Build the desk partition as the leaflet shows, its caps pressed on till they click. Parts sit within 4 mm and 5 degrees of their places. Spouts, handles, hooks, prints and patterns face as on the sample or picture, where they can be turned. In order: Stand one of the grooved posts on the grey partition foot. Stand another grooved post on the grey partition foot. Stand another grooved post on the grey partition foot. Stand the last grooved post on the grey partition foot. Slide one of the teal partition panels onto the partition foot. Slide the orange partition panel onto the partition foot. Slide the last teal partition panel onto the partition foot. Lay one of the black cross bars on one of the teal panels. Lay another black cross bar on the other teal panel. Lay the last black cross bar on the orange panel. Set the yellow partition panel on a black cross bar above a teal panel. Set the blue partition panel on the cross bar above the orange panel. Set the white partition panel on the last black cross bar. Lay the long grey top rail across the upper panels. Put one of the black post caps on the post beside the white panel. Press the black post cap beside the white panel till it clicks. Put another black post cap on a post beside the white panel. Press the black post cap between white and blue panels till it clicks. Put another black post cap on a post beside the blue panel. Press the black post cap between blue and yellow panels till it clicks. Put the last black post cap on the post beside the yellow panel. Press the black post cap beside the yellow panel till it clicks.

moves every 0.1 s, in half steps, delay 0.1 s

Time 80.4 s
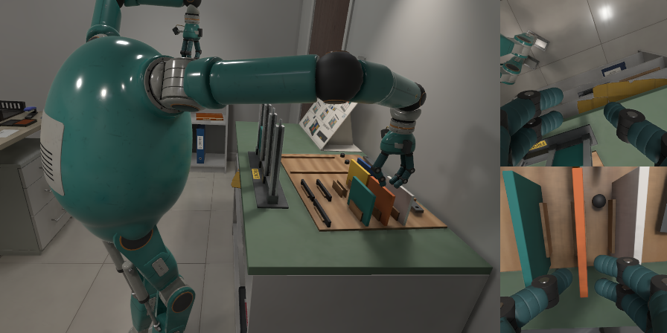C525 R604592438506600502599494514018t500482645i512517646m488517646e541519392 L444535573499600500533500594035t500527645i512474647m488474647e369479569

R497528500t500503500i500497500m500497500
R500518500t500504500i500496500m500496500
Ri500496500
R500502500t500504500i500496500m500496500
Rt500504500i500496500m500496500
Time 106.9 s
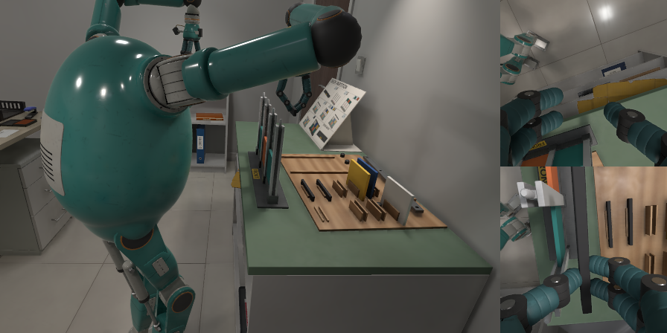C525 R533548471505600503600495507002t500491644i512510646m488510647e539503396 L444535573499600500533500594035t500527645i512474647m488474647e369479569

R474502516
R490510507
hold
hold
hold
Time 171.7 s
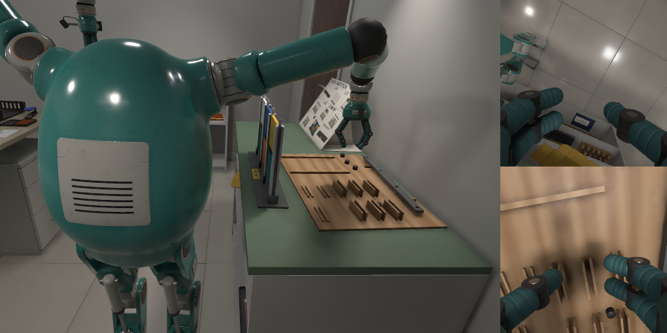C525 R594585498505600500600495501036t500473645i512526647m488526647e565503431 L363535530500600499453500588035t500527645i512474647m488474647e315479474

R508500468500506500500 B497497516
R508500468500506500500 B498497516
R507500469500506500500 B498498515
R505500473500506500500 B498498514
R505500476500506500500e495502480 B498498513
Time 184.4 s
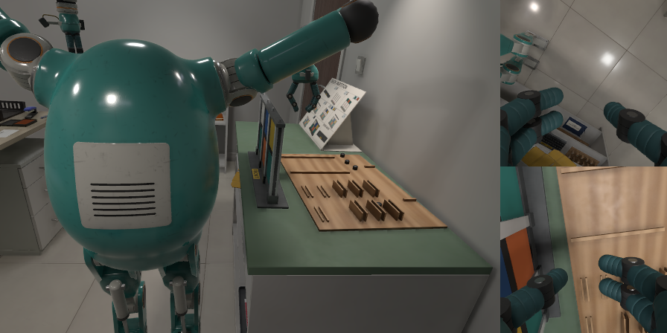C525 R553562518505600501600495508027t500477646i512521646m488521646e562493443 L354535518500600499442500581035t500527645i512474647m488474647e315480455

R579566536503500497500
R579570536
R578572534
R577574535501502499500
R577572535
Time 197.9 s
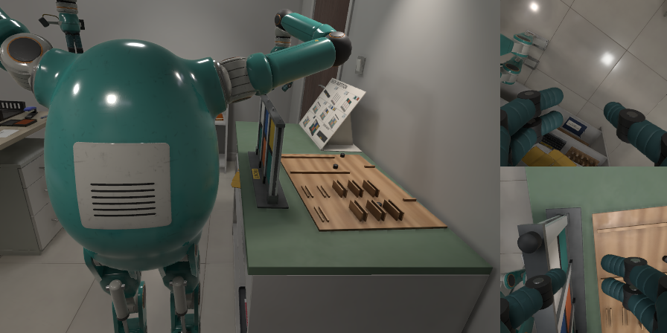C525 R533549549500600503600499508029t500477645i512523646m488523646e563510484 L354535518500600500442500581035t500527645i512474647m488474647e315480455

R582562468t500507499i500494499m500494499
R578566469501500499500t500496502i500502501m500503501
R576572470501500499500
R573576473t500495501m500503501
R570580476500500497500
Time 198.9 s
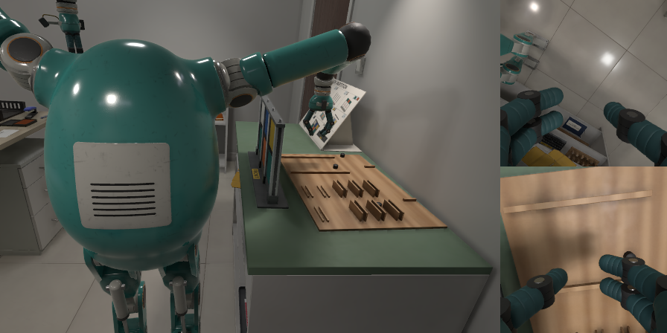C525 R573589535504600505600496508027t500477645i512521646m488522647e567504461 L354535518500600499442500581035t500527645i512474647m488474647e315480455

R570576479497500497500
R570572479499502496500
R563566480499500496500
R542552486
R520540492499500499500
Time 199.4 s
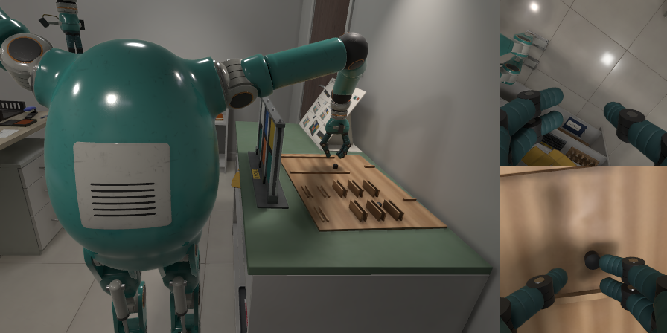C525 R592609529507600502599493508027t500477645i512522646m488522647e569510466 L354535518500600499442500581035t500527645i512474647m488474647e315480455

R506520497
hold
R500500500
hold
R500502500
R499510501
R499520501
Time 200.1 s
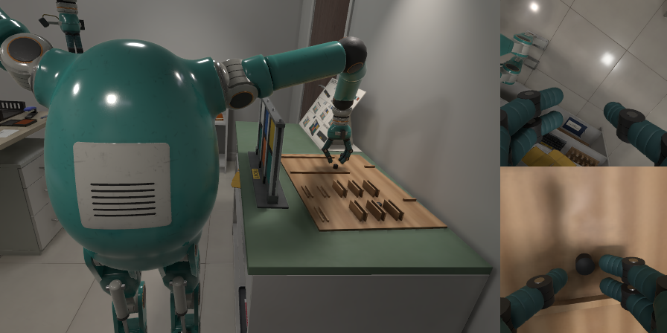C525 R593612529507600502599493508027t500477645i512522646m488522647e569512468 L354535518500600499442500581035t500527645i512474647m488474647e315480455

R500524500
R501520501t500504500i500496500m500495500
R501512501t500505500
R500506500t500505500i500495500m500495500
Rt500505500i500495500m500495500
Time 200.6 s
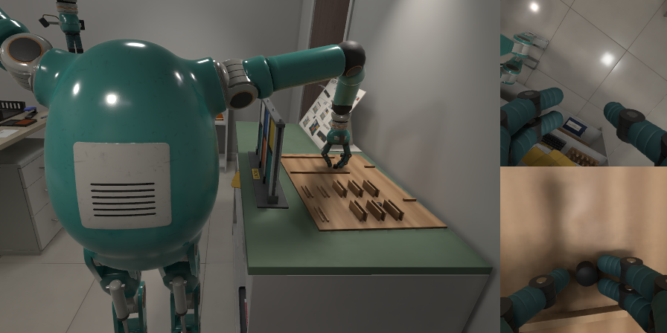C525 R593617529507600502599493508022t500480645i512519646m488519647e569515470 L354535518500600499442500581035t500527645i512474647m488474647e315480455

Rt500505500i500495500m500495500
Rt500505500i500495500m500495500
Rt500501500i500495500m500494500
Rt500504498i500497499m500496498
Rt500514494i500491496m500489495
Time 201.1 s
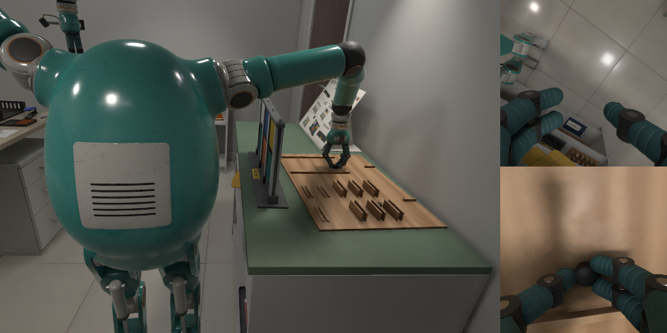C525 R593617529507600502599493508012t500485646i512514647m488514647e569515470 L354535518500600499442500581035t500527645i512474647m488474647e315480455

Rt500523488i500485493m500484492
Rt500525487i500483492m500482492
R500498500m500481491
R500482500
R499462499m500480491
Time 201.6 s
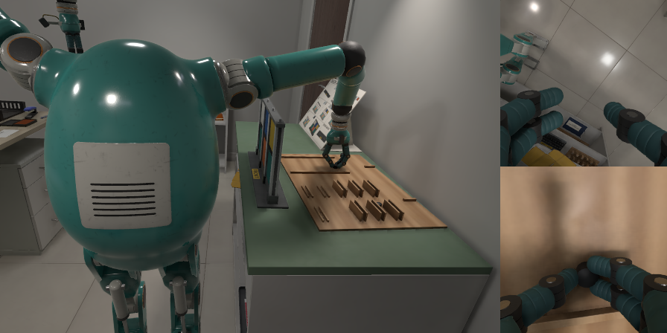C525 R593617529507600502599493508007t500488644i512511646m488512646e569515470 L354535518500600499442500581035t500527645i512474647m488474647e315480455

R492436500
R477418499
R453416497
R434424493
R422426493e493470460
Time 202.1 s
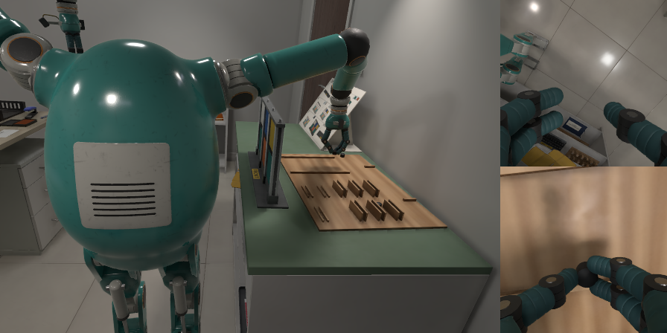C525 R588600528507600502599493508007t500488644i512511646m488512646e568506463 L354535518500600499442500581035t500527645i512474647m488474647e315480455

R421426491
R424424491
R427422492
R427420492
R428422490
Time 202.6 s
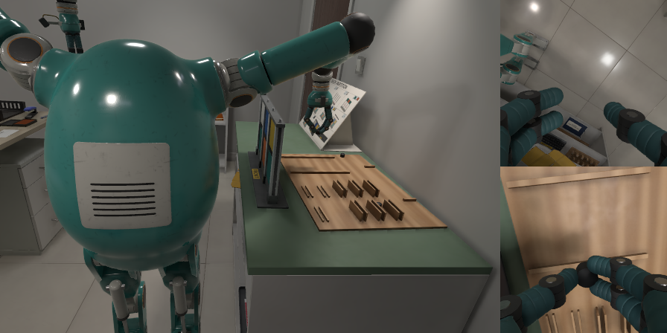C525 R567580526508600503599492508007t500488644i512511646m488512646e566499453 L354535518500600499442500581035t500527645i512474647m488474647e315480455

R428422490500500500500
R427426492
R422430493501500501500e503506503
R415434494
R411440495
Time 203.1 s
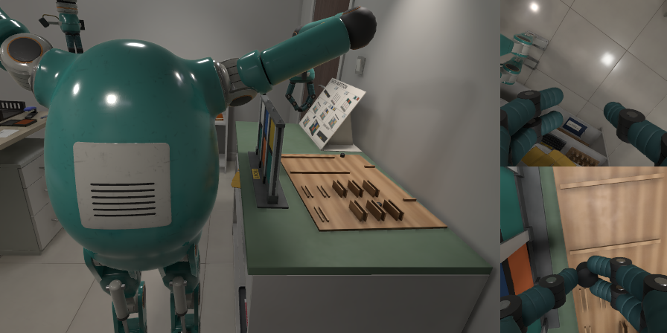C525 R547559523508600503599492508007t500488644i512511646m488512646e565497450 L354535518500600499442500581035t500527645i512474647m488474647e315480455

R410446497
R412454497
R422464499499500501500
R443480501
R465496500
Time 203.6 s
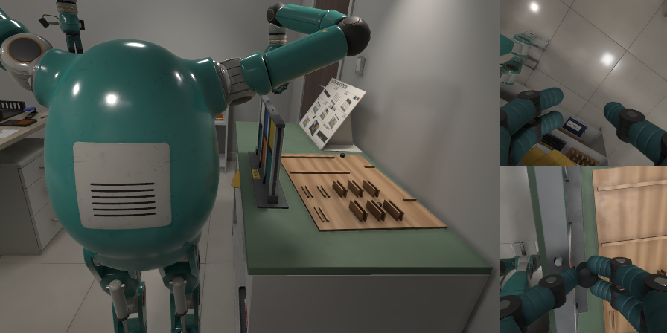C525 R524545522507600504599492508007t500488644i512511646m488512646e566502463 L354535518500600499442500581035t500527645i512474647m488474647e315480455

R483502499
hold
hold
hold
hold
R500510500
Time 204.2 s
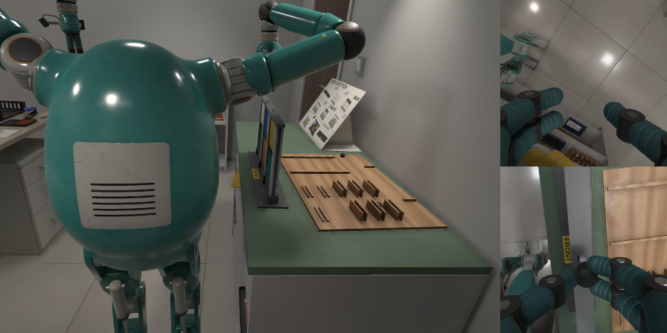C525 R519544522507600503599493508007t500488644i512511646m488512646e566504468 L354535518500600499442500581035t500527645i512474647m488474647e315480455

R500520497
R500524497
R500522500
R500520500
R500518500
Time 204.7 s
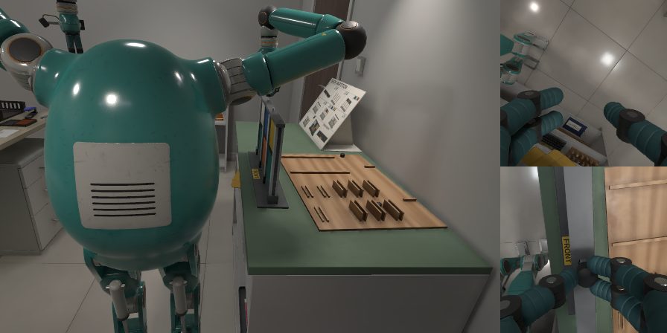C525 R519549521507600503599493508007t500488644i512511646m488512646e566503467 L354535518500600499442500581035t500527645i512474647m488474647e315480455

R500518500
R500516500
R500510500
hold
hold
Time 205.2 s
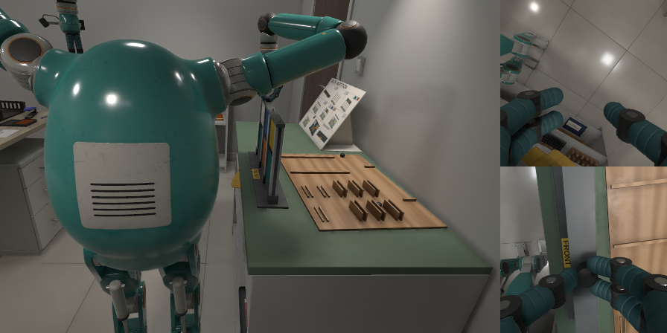C525 R519553521507600503599493508007t500488644i512511646m488512646e566503466 L354535518500600499442500581035t500527645i512474647m488474647e315480455

R500506500
R500510500t500517492i500488495m500484493
Rt500506498i500496499m500495498
R500508500497500500500t500499500i500501500m500501500
Rt500498500i500502500m500502500
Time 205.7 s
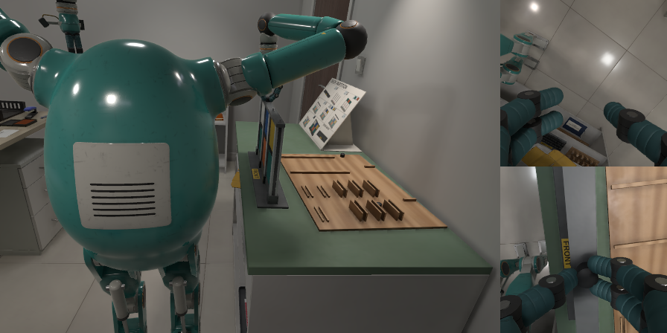C525 R519554521507600503599493508008t500487644i512512646m488513646e566503466 L354535518500600499442500581035t500527645i512474647m488474647e315480455

Rt500497500i500503500m500503500
Rt500496500i500504500m500504501
Rt500486500i500513500m500515500
Ri500515500m500518500
Ri500510500m500518500
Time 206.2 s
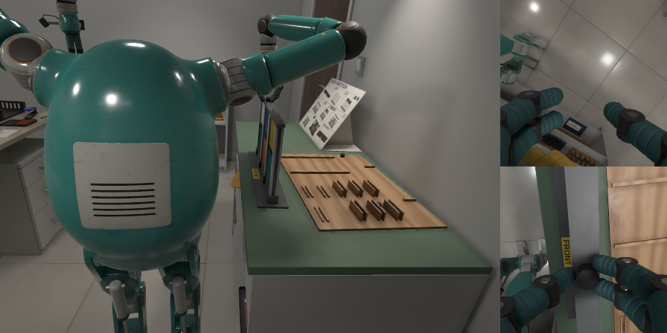C525 R519554521507600502599493508020t500480645i512518646m488517646e566504466 L354535518500600499442500581035t500527645i512474647m488474647e315480455

Rt500497500m500506500
R500498500t500499501m500499501
R500498500501500501500m500496501
R501500501500500503500m500497500
R503500500500500506500
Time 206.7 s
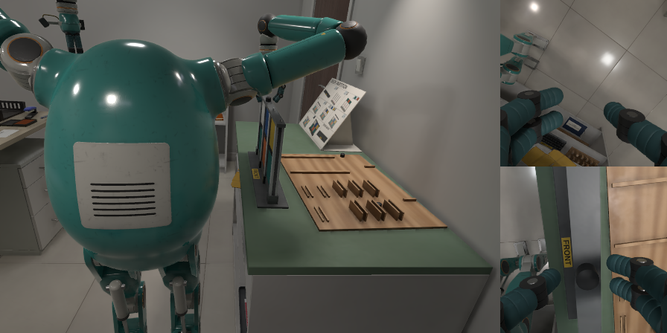C525 R519554521507600502599493508041t500471646i512528646m488530647e566503466 L354535518500600499442500581035t500527645i512474647m488474647e315480455

R503500500498500507500
R503500500498500507500
R503504500498500507500
R503518500
R500536500
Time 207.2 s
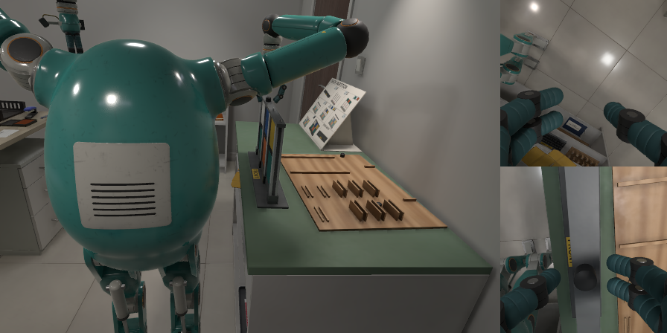C525 R520555522501600501600499508040t500471646i512528646m488528646e566502463 L354535518500600499442500581035t500527645i512474647m488474647e315480455

R500558500
R500574500
R500574500
R500560500
R500542500
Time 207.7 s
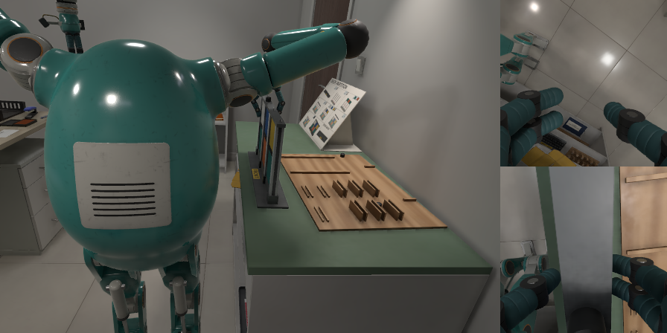C525 R520570522500600501600499508040t500471646i512528646m488528646e566503464 L354535518500600499442500581035t500527645i512474647m488474647e315480455

R499530499
R499524499
R501526499
R501534499
R503540497
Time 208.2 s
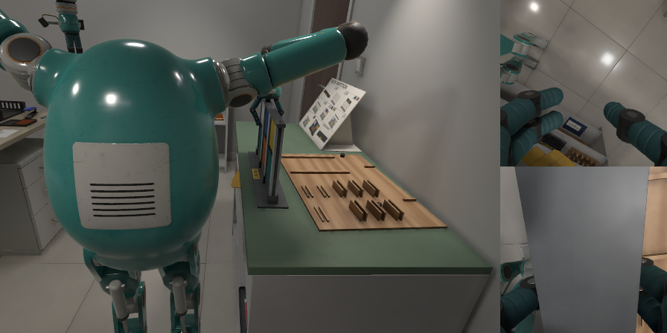C525 R519577522500600502600499508040t500471646i512528646m488528646e567504465 L354535518500600499442500581035t500527645i512474647m488474647e315479455

R502542496
hold
R504502504500500500500 L504500504
L504498504
hold
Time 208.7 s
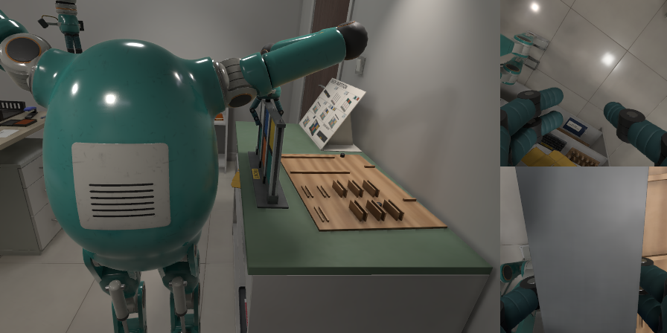C525 R519576522500600502600500508040t500471646i512528646m488528646e567504465 L354536518500600499442501581035t500527645i512474647m488474647e315480455

hold
hold
R500504500
R500502500
R500500500
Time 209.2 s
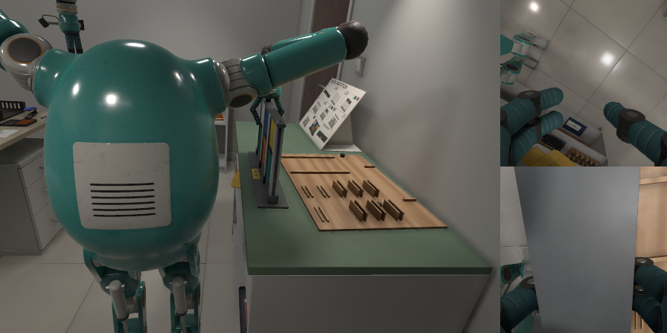C525 R520576523500600503600499508040t500471646i512528646m488528646e566503464 L354536518500600499442500581035t500527645i512474647m488474647e315480455

hold
R501496499
R500482494
R499460493
R499430493
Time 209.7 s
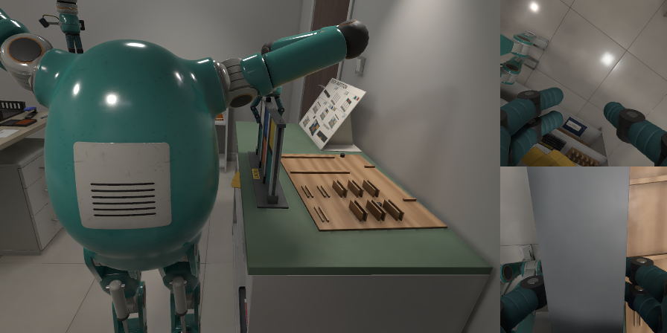C525 R520573522500600503600499508040t500471646i512528646m488528646e566503463 L354536518500600499442500581035t500527645i512474647m488474647e315480455

R500408497
R500396500
R510400502t500506499i500496500m500495500
R542430502
R575468501499500499500t500505500
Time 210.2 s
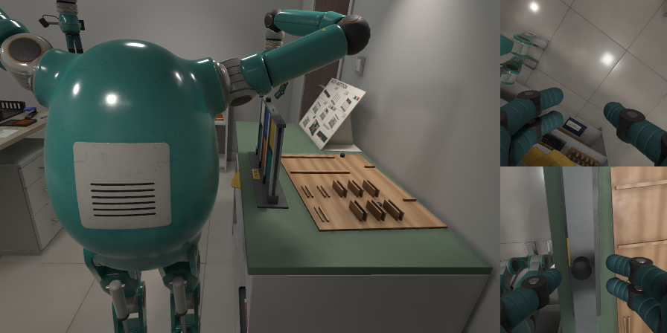C525 R521549521500600503600500508035t500474645i512526646m488526646e566500460 L354536518500600499442500581035t500527645i512474647m488474647e315480455

R598502502t500501500i500501500m500499500e493480449
R603528502500498497500t500506498i500496499m500495499
R605542501t500501500i500497500m500498500
R600548500500500497500t500505499i500496500m500496499
R599554501500500497500t500498501i500501501m500501501
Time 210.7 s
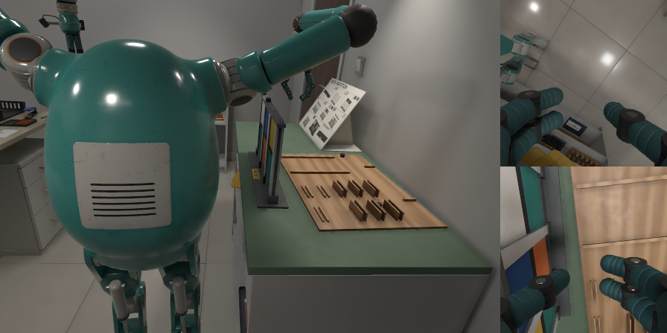C525 R548553522502600503600498508026t500479645i512522646m488521646e564495448 L354536518500600499442500581035t500527645i512474647m488474647e315480455

R593558501500500497500i500500501
R592564499t500497501
R589568499
R586572499
R584570499500502497500
